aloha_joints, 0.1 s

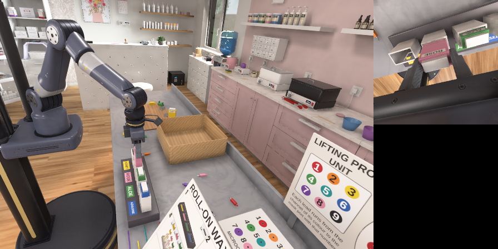R joints 46 44 73 0 64 -45, 419 -374 169, 0 0 -100, -2 -100 0, 49. Torso joints 581. Base. Camera 342 -1032 645, 35 81 -47, 93 -36 7
[0.806, 0.765, 1.266, -0.002, 1.113, -0.784, 0.45, 0.581, 0.000, 0.000, 0.000]

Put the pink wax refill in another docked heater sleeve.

[0.805, 0.815, 1.294, -0.002, 1.035, -0.784, 0.35, 0.581, 0.000, 0.000, 0.000]
